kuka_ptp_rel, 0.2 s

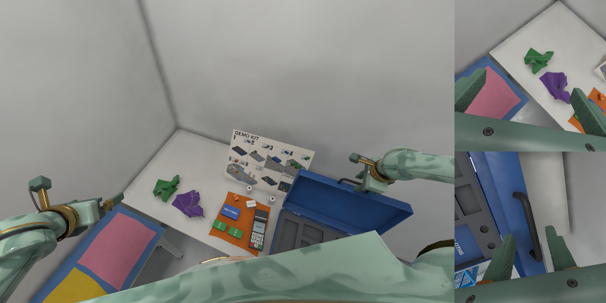R joints 8 85 -51 96 72 -47 -16, 303 -562 344, 21 -16 -97, 79 -55 26, 40. L joints -18 41 -5 140 40 -87 60, 353 298 468, 67 0 -74, -1 -100 -1, 110. Torso joints 707. Base. Head -12 52. Camera 85 -15 939, 61 -12 -78, -20 -98 0

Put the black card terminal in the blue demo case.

R: PTP_REL {A1 -0.84, A2 4.37, A3 -0.23, A4 7.46, A5 -1.32, A6 -1.19, A7 9.21}
R: GRIP(50.1)
